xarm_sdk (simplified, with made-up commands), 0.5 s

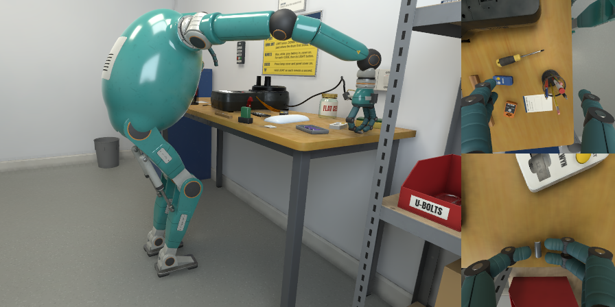R 469 -679 756, 0 0 -100, 100 3 0, 18, tips 0 -18 129, 12 17 130, -12 17 130. L 334 295 990, 1 0 -100, -98 22 0, 126, tips 0 75 146, 12 -74 147, -12 -74 147. Base. Camera -420 -1333 936, 49 83 -26, 87 -50 3
right.set_servo_cartesian([468.6, -678.9, 755.8, 180.0, 0.2, 91.7])
right.set_gripper_position(121)
right.move_thumb(0.0, -18.2, 129.3)
right.move_index(11.5, 16.8, 130.4)
right.move_middle(-11.5, 16.8, 130.4)
left.set_servo_cartesian([334.4, 294.6, 989.5, -179.8, 0.3, -102.4])
left.set_gripper_position(850)
left.move_thumb(0.0, 74.8, 145.7)
left.move_index(11.5, -74.2, 146.6)
left.move_middle(-11.5, -74.0, 146.6)
base.move(0.0, 0.0, 0.0)

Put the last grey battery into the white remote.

right.set_servo_cartesian([469.1, -678.7, 749.1, 179.9, 0.2, 91.7])
right.set_gripper_position(120)
right.move_index(11.5, 16.8, 130.3)
right.move_middle(-11.5, 16.8, 130.3)
left.set_servo_cartesian([334.3, 294.6, 989.5, -179.7, 0.3, -102.4])
left.move_thumb(0.0, 74.7, 145.7)
left.move_index(11.5, -73.6, 146.8)
left.move_middle(-11.5, -74.1, 146.6)
